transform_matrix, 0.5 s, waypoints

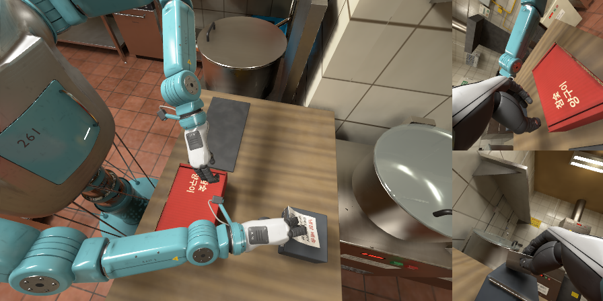R 734 -50 133, 63 42 -66, 72 0 69, 0, tips 15 44 123, 22 53 125, 5 57 124. L 508 41 149, 34 7 -94, -31 95 -4, 34, tips 15 -22 124, 21 -71 125, 4 -71 125. Camera 605 -188 649, -12 50 -85, 97 23 -1
right matrix: -0.289 0.722 0.629 0.734 0.909 0.000 0.418 -0.050 0.301 0.692 -0.656 0.133; gripper: 0.000; thumb: 0.015 0.044 0.123; index: 0.022 0.053 0.125; middle: 0.005 0.057 0.124
left matrix: -0.889 -0.311 0.337 0.508 -0.307 0.949 0.066 0.041 -0.341 -0.045 -0.939 0.149; gripper: 0.034; thumb: 0.015 -0.022 0.124; index: 0.021 -0.071 0.125; middle: 0.004 -0.071 0.125

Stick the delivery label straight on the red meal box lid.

right matrix: -0.292 0.715 0.635 0.720 0.906 -0.005 0.423 -0.053 0.305 0.699 -0.646 0.191; thumb: 0.016 0.051 0.121; index: 0.020 0.044 0.121; middle: 0.005 0.054 0.123
left gripper: 0.033; index: 0.021 -0.070 0.125
